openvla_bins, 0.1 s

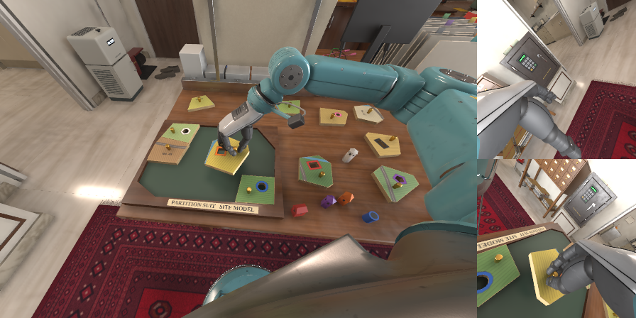R -8 -27 440, 0 58 82, -99 14 -9, 3, tips 16 36 124, 25 53 126, 7 56 126. L -483 329 -82, 0 58 81, 87 40 -28, 96, tips 15 12 123, 21 -106 124, 4 -106 125. Base. Head -22 54. Camera 434, 0 -58 -81

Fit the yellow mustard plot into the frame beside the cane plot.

123 142 125 128 120 117 0 128 128 128 128 128 128 128 128 128 128 128 128 128 128 128 255 128 128 128 128 128 128 128 128 128 128 128 128 128 128
